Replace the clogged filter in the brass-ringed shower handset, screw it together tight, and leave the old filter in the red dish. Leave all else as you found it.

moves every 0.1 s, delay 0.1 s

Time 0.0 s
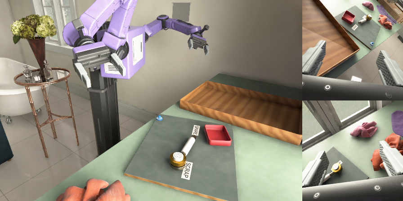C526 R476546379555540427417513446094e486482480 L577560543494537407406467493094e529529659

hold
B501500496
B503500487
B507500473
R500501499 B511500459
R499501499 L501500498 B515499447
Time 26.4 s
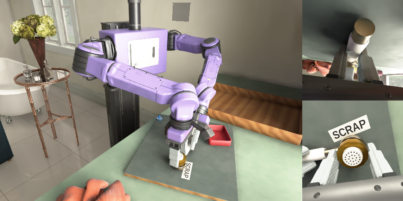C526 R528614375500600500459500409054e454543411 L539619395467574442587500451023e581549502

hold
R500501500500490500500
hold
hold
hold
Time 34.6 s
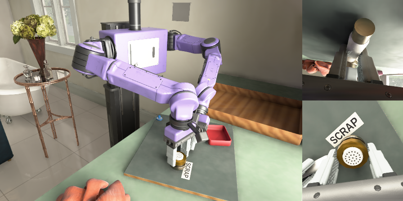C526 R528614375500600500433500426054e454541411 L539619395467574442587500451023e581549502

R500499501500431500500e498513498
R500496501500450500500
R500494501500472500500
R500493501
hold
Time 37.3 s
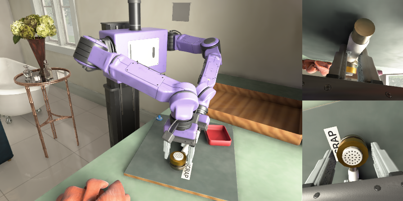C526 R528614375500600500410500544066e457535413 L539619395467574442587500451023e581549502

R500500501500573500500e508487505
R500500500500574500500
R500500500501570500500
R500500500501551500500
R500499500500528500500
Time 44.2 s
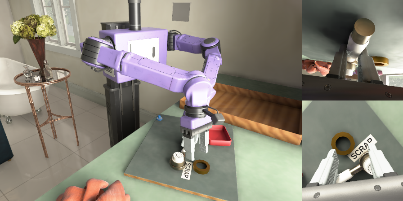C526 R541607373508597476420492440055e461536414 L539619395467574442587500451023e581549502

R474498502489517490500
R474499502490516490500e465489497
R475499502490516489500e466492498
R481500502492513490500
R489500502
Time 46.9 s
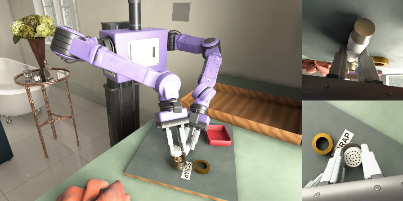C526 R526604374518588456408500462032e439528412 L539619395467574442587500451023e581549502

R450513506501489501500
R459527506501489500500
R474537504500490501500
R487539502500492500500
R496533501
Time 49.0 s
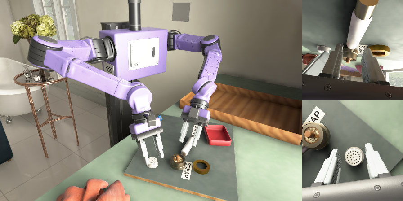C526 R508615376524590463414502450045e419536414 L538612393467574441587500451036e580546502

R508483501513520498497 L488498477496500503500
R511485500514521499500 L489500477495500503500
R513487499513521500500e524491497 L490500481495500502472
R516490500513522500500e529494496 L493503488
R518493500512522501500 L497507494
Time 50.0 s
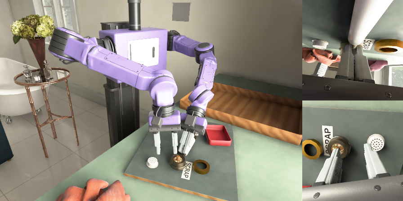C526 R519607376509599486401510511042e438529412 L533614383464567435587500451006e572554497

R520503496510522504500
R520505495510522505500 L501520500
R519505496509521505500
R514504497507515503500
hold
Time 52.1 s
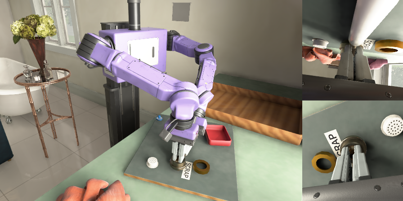C526 R528613375500600500411500545009e459535413 L533615383464565434588500452007e572555497

R502503497
R502499497e497502499
R502496497e496499500
R502493497e497497500
R502491497e496495501
R502492497
R501495497
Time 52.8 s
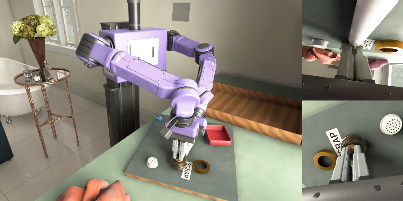C526 R529610375500600500411500545009e458534413 L533615383464565434588500452007e572555497

R501497497
R501497497
R501498497
hold
hold
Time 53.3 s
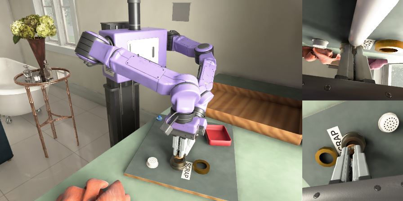C526 R528608375500600500411500545009e458533413 L533615383464565434588500452007e572555497

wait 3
R501504496
R502505495
R502506494
R503506494
hold
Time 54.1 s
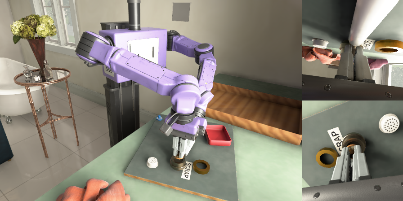C526 R528608374500600500411500545009e458533414 L533615383464565434588500452007e572555497

hold
hold
R501503497 L501518500
L501507500e499503500
L501495500e501494500
L501489500
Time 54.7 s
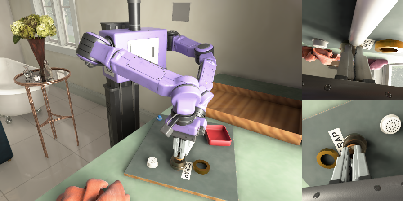C526 R529609374500600500411500545009e459534414 L533615383464566434587500451007e572555497

L501485502502500499540
L505482510501500499540
L510483521501500499540
L520482534501500499529
L528482545
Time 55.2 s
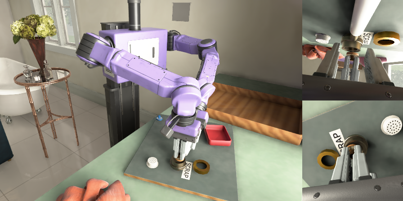C526 R529609373500600501411500545009e459534414 L535609387465568436587500452049e576550499

L534483554502501500500e545471544
L536485559502501500500e544476550
L538487561502501499500e542481556
L538489561502500499500e538485559
L539490561
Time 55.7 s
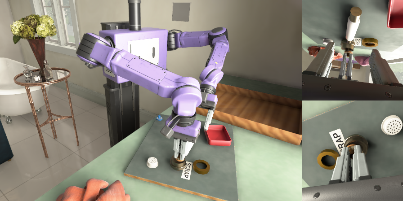C526 R529609373500600501411499545009e459534414 L549602408465570437587500451065e593538516

L539491561502500500500
L539491561502501500500
L538491561502501499500
L538491561502501499500e516506569
L539491561e511509571
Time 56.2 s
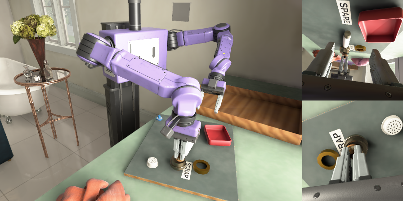C526 R529609373500600501411499545009e459534414 L565598433466571439587500451065e604534541

L539491562502500499500e506514573
L539491561e500514571
L537491559502500499500
L535491555
L529493546502501499500
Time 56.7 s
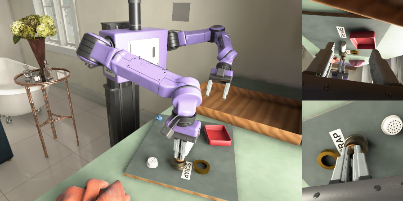C526 R529609373500600501411499545009e459534414 L581594457467573440588499452065e607539570

L523495536
L514498522502501500500
hold
L502500503
hold
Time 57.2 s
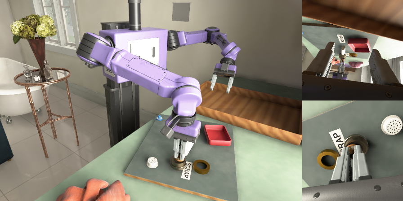C526 R529609373500600501411499545009e459534414 L588592469467574441587500451065e603542585

hold
hold
R506495506
R513490512
R525489524
R535491535
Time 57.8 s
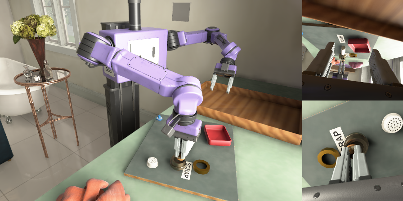C526 R530608374500600501411500545009e459533414 L588592469467574441587500451065e603542585

R543496543
R547499546e533499514
R549500547e535503516
R549500547
R549500548
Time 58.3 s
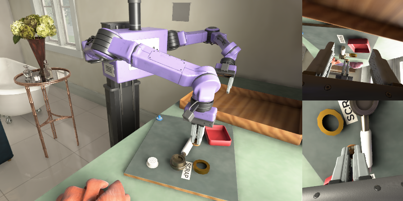C526 R547606390499600500411499545009e471531419 L588593469467574441587500451065e604542585

R548500547
R546502546
R542504542
R533509533
R524512523
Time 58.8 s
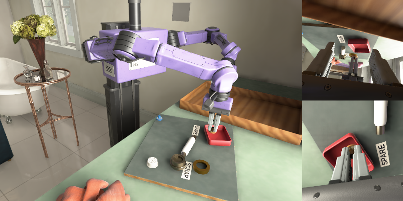C526 R566607409499600501411499545009e487534429 L588592469467574441587500451065e604542585

R513511512
hold
R501502501
hold
hold
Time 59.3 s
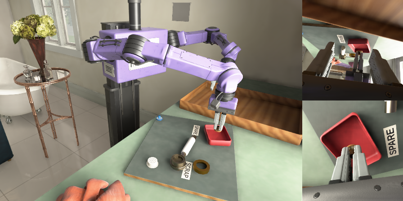C526 R572610415500600501411500545009e493537434 L588592469467574441587500451065e604542585

hold
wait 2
R499499501
R499497503
R498497503
hold
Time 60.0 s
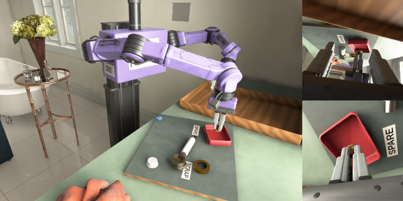C526 R572610416500600501411500545009e492537434 L588593469467574441587500451065e603542585

hold
hold
R500501500
R501506500
R501513500
R501520500499500500500e502514499
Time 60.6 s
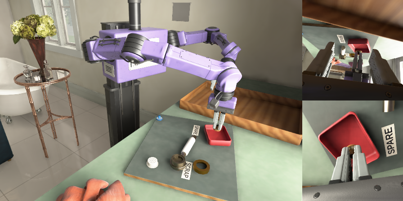C526 R572610416500600501411499545009e492536433 L588592469467574441587500451065e604542585

R500522500e502513499
R500520500e501512499
R500515499
R500509500
hold
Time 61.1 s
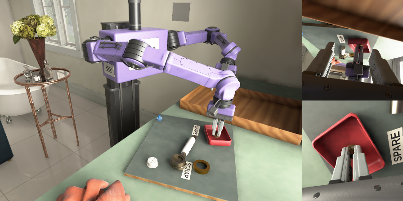C526 R572618416500600500411500545009e493541433 L588592469467574441587500451065e604542585

hold
hold
R500501500500500500516
hold
hold
hold
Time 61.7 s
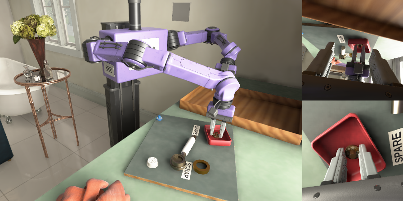C526 R572619416500600500411500545025e493541433 L588593469467574441587500451065e604542585

R499494500
R499485500
R497473501498496499500
R493464504495491498500
R482464510492485498500
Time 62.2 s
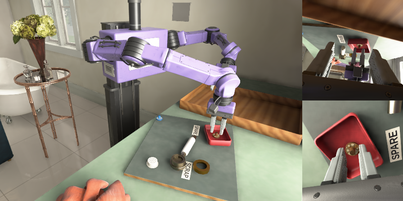C526 R572614416500600499410501543025e492539433 L588593469467574441587500451065e604542585

R467473519490482498500
R454484527490481498518e455454483
R446493532490481498500e453458485
R443497534490481499500e455463490
R443499535490481499500e460466496
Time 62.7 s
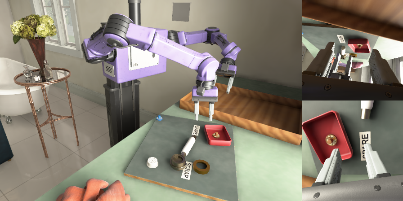C526 R557605425506599485402509519043e478521427 L588593469467574441587500451065e603543585

R443500535489482500500e465469500
R443500535489482501500e469471504
R443500535489482502500e473473507
R443500534489482502500e476475510
R446504532488482502500e483478512
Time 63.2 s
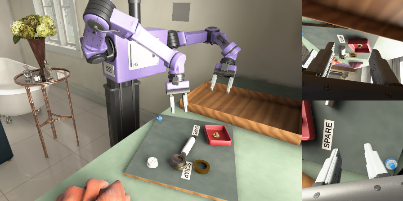C526 R534604439512595472401510492043e463507427 L588593469467574441587500451065e604542585

R450509530488482503500e493482513
R460516524487483503500e507489513
R473521515487483504500e520496512
R486520507489486503500
hold
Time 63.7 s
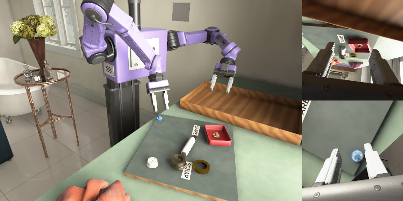C526 R517609449517590459406503467043e461501432 L588592469467574441587500451065e604543585

hold
hold
hold
hold
R501508501500500501481
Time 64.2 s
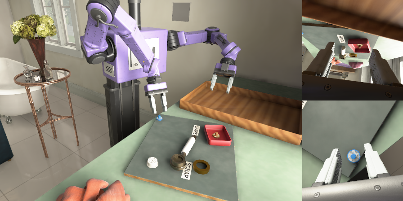C526 R516612449518588457408500462043e465501433 L588592469467574441587500451065e604542585

R502514501
R502519501
R501517500500499500500
hold
R500505500
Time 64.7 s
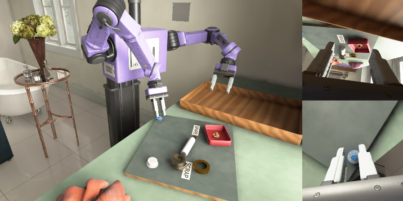C526 R517617449518588457408499461024e470504434 L588593469467574441587500451065e603542585

hold
R500501500500500500483
R500500500
hold
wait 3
R500489500
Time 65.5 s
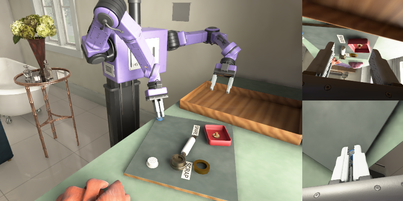C526 R517618449518588457408500461010e471505433 L588592469467574441587500451065e603542585

R500478498
R502465488500501500500e466484497
R504461475
R507468457500502500500
R509480443
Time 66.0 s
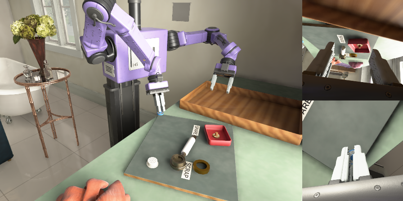C526 R518607445518588457408500461010e462500433 L588592469467574441587500451065e603543585

R510491433e466514478
R510497430500501500500e471519477
R510500429e477521479
R510500430499502500500e483521482
R511500430
